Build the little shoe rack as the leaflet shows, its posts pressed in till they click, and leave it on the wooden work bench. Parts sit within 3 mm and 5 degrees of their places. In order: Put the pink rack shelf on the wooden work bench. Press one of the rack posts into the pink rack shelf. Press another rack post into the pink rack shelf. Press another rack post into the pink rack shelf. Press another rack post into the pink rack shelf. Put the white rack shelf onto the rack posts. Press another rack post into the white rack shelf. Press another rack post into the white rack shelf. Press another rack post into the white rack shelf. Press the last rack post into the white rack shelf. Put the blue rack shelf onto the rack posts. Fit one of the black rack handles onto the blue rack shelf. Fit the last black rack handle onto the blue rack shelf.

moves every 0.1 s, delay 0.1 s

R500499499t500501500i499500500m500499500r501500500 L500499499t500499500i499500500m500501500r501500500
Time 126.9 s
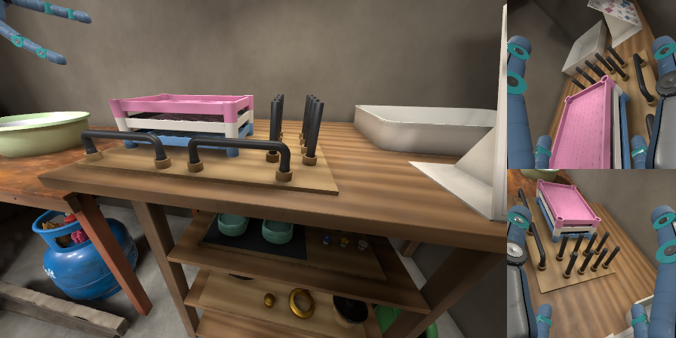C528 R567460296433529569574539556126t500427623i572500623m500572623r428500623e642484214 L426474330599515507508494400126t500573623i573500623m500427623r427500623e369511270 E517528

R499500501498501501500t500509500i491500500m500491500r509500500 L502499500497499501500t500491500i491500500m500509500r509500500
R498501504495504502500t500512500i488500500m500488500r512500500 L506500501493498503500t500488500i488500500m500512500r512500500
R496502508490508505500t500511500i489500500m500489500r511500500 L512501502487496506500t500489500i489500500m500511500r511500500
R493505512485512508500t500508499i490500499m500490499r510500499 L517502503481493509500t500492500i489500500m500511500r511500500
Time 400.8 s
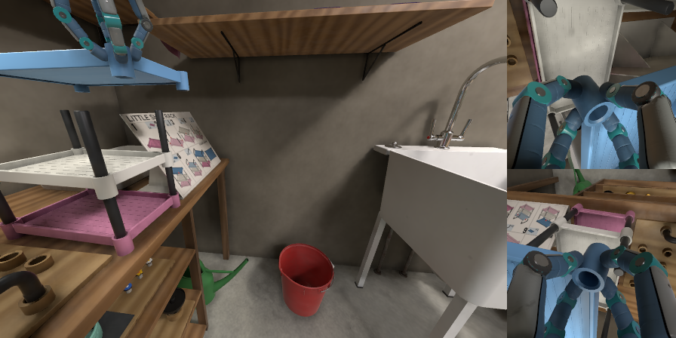C519 R451480323489595529422510439023t500481623i520500623m500518623r481500623e528437303 L380481331524587542435483574024t500519623i521500623m500482623r479500623e377452239 E479520

Ri484497493r518497491e499522511 L504497502i483503492r518503491
R500497495i484497493r518497491e496521507 L500495495i483503492r518503491
R498498495501499500500i484497493r518497491e493521505 L498497494501499499500i483503492r518503491
R498499499i484497493r518497491e493518503 L498499498501498499500i483503492r518503491
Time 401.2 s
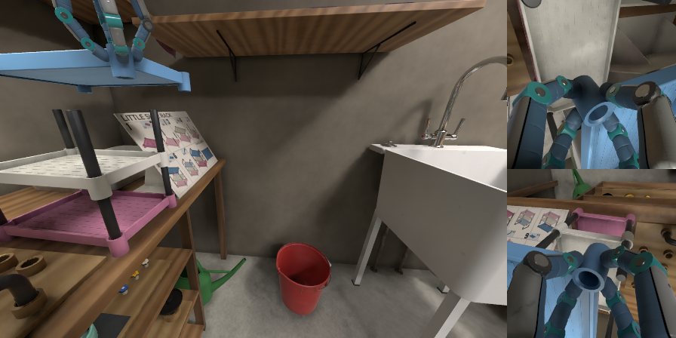C519 R451480323489595529421510439023t500481623i520500623m500518623r482500623e526446307 L381481331525587542436483574024t500519623i521500623m500482623r479500623e377452239 E479520

Ri484497493r518497491e497512502 Li483503492r518503491
Ri484497493r518497491 Li483503492r518503491
R501498497i484497493r518497491 Li483503492r518503491
Ri484497493r518497491 Li483503492r518503491
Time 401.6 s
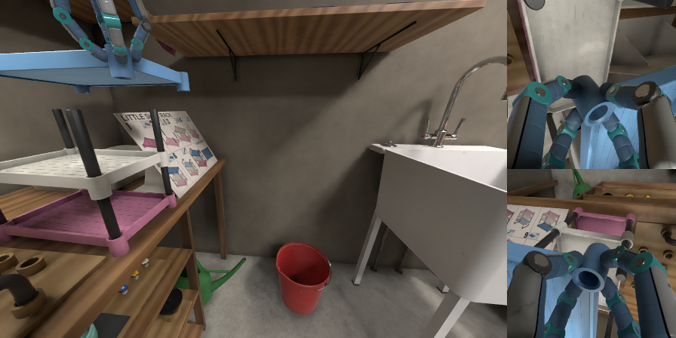C519 R451480323489595529422510439023t500481623i520500623m500518623r482500623e525449307 L380481331524587542435482574024t500519623i521500623m500482623r479500623e376452238 E479520

Ri484497493r518497491 Li483503492r519503491
Ri484497493r518497491 L500499499i483503492r519503491
Ri484497493r518497491e501498500 Li483503492r519503491e499499499
R500499499i484497493r518497491e501496501 Li483503492r519503491e498496498
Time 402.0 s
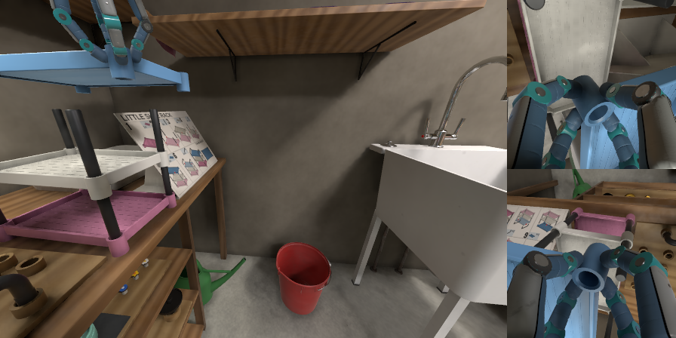C519 R451480323489595529422510439023t500481623i520500623m500518623r482500623e526449307 L380482331524587542435483574024t500519623i521500623m500482623r479500624e376452238 E479520

Ri484497493r518497490e502494502 L500498499i483503492r519503491e498494498
Ri484497493r518497491e502494503 Li483503492r519503491e497492498
Ri484497493r518497491e502493503 Li483503492r519503491e497491498
Ri484497493r518497491e502492503 Li483503492r519503491e497491498
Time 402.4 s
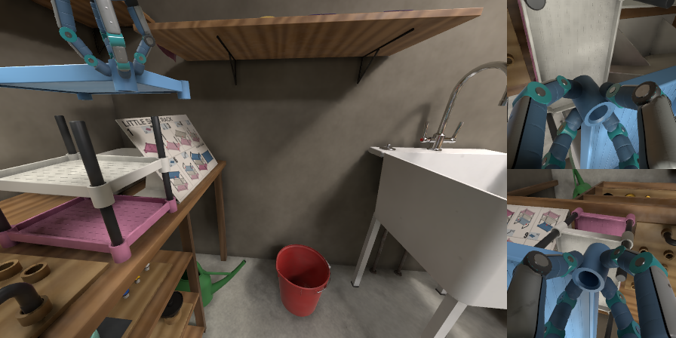C519 R451487323489595529422510439023t500481623i520500623m500518623r482500623e526452308 L380488331524587542435482574024t500519623i521500623m500482623r479500624e375454237 E479520

R501499499i484497493r518497491e502493503 Lt500487494i483503492r519503491e497492498
R501498499i484497493r518497491e502493503 Li483503492r519503491e497491498
Ri484497493r518497491e502492503 L500498499i483503492r519503491e497490498
Ri484497493r518497491e501492502 L500497499t500488494i483503492r519503491e498490498
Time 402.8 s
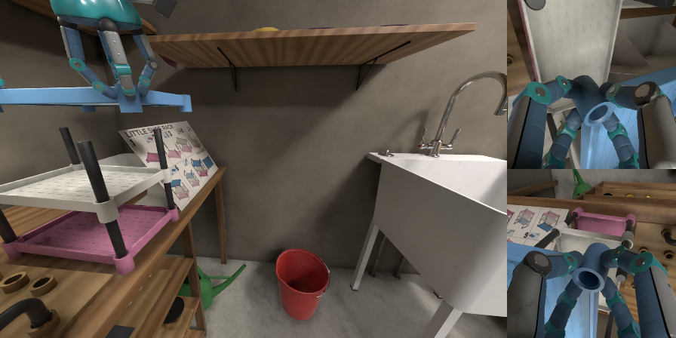C519 R451495323489595529422510439023t500481623i520500623m500518623r482500623e527457309 L380496331524587542435483574024t500519623i521500623m500482623r479500624e374458236 E479520

R501498499i484497493r518497491e501494501 Li483503492r519503491e498493499
Ri484497493r518497491 L501497499i483503492r519503491
Ri484497493r518497491 L500496499i483504492r519504491
Ri484497493r518497491 Li483504492r519504490
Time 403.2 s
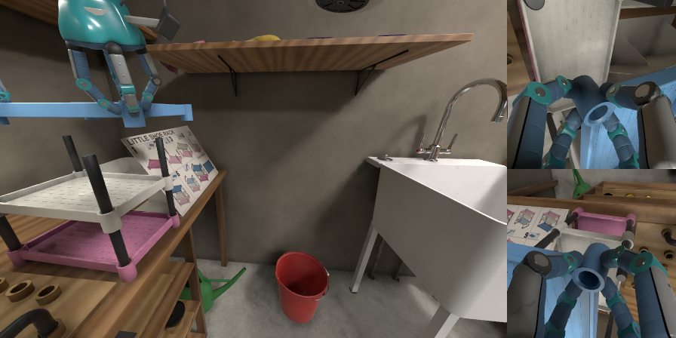C519 R451498323489595529422510439023t500481623i520500623m500518623r482500623e527459309 L380499331524587542435483574024t500519623i521500623m500482623r479500624e374460236 E479520

Ri484497493r518497491 Li483504492r519504490
Ri484497493r518497491 Li483504492r519504490
Ri484497493r518497491 Li483504492r519504490
Ri484497493r518497491 Li483504492r519504490 B500500504
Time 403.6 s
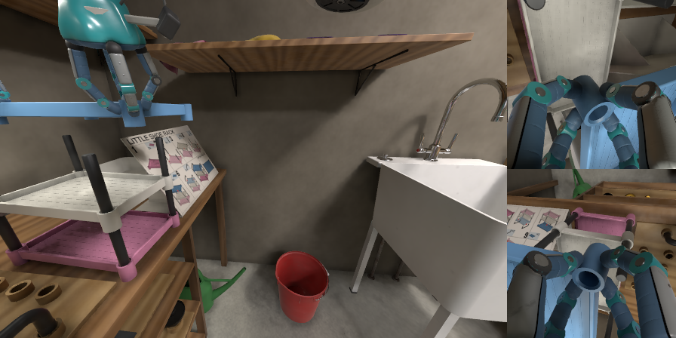C519 R451498323489595529422510439023t500481623i520500623m500518623r482500623e527459309 L380499331524587542435483574024t500519623i521500623m500482623r479500623e374460236 E479520

Ri484497493r518497491 Li483504493r519504491 B499500515
Ri484496493r518497491 Li483504492r519504491 B499500529
R500497496501499500500i484496493r518497491 L499497496i483504493r519504491 B498501535
Ri484496493r518497490 Li483504492r519504490 B499502527
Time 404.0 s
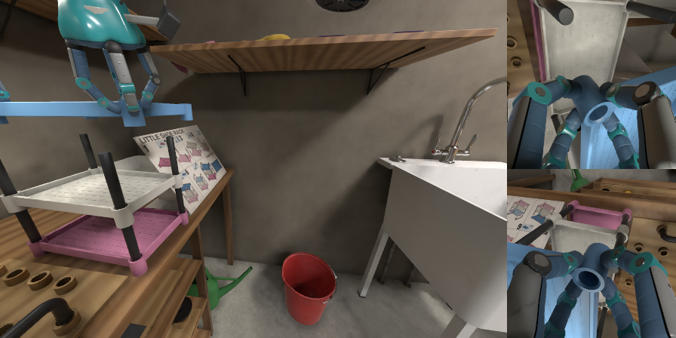C519 R451498323489595529422510438023t500481623i520500623m500518623r482500623e527459310 L380499330524587542435482574024t500519623i521500623m500482623r479500623e374460236 E479520

Ri484496493r518497490 Lt500487493i483504492r519504491
Ri484496493r518497490 L502498502i483504492r519504490
Ri484496493r518497491 Lt500488494i483504492r519504491
Ri484496493m500484492r518497491 L501497498i483504492r519504491
